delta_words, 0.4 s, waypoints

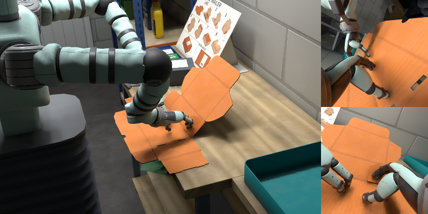R 6 771 1239, 14 85 50, 98 -18 3, 49, tips 12 8 104, 18 68 105, 3 71 105. L -47 784 1332, 24 97 7, -34 2 94, 70, tips 13 2 105, 18 -81 105, 4 -81 105. Base. Camera 1659, -3 49 87, 100 7 0

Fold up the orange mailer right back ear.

R right 2 down 4 away 4 tipaway 0 open 1i500502500m500500501 L left 1 down 9 cw 1 close 1t502499500i504499500m500501500 B500500500
